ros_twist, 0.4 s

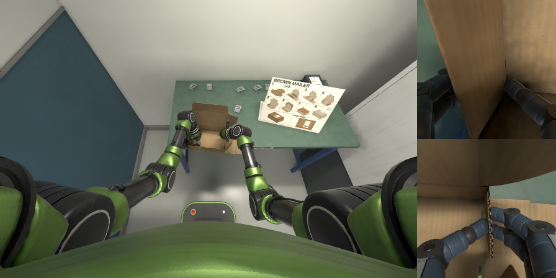R 589 -119 49, 48 -9 -88, -1 -100 9, 0, tips 0 -4 140, 12 10 146, -12 8 146. L 530 120 28, -6 30 -95, -33 -90 -27, 37, tips 0 30 145, 12 -25 147, -12 -25 147. Base. Head 0 62. Camera 93 -1 913, 47 0 -88, 0 -100 0

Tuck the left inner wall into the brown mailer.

right_twist: {linear: {x: 0.000, y: 0.000, z: 0.000}, angular: {x: 0.00, y: 0.00, z: 0.00}}
right_gripper: {position: 0.000}
right_thumb: {thumb_x: 0.000, thumb_y: 0.000, thumb_z: 0.000}
right_index: {index_x: 0.000, index_y: 0.000, index_z: 0.000}
right_middle: {middle_x: 0.000, middle_y: 0.000, middle_z: 0.000}
left_twist: {linear: {x: 0.003, y: -0.003, z: 0.001}, angular: {x: -0.01, y: -0.03, z: 0.03}}
left_gripper: {position: 0.036}
left_thumb: {thumb_x: 0.000, thumb_y: 0.000, thumb_z: 0.000}
left_index: {index_x: 0.000, index_y: 0.011, index_z: 0.002}
left_middle: {middle_x: 0.000, middle_y: 0.010, middle_z: -0.001}
cmd_vel: {linear: {x: 0.000, y: 0.000}, angular: {z: 0.000}}
head: {pan: 0.00, tilt: 0.00}
